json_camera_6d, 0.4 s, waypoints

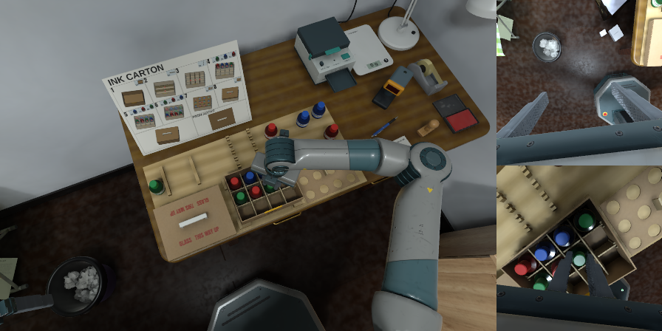R 74 57 942, -1 33 95, 92 37 -12, 28. L -496 324 618, -1 33 95, 88 -45 16, 128. Base. Camera 993, 1 -32 -95
{"right": {"position": [0.074, 0.057, 0.942], "rotation": [0.391, -0.869, 0.303, 0.920, 0.372, -0.121], "gripper": 0.028}, "left": {"position": [-0.496, 0.324, 0.618], "rotation": [-0.475, -0.833, 0.283, 0.880, -0.447, 0.162], "gripper": 0.128}, "base": [0.000, 0.000, 0.000]}

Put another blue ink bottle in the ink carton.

{"right": {"position": [0.104, -0.010, 0.929], "rotation": [0.391, -0.869, 0.303, 0.920, 0.372, -0.120], "gripper": 0.033}, "left": {"position": [-0.496, 0.324, 0.618], "rotation": [-0.475, -0.833, 0.283, 0.880, -0.447, 0.162], "gripper": 0.128}, "base": [0.000, 0.000, 0.000]}
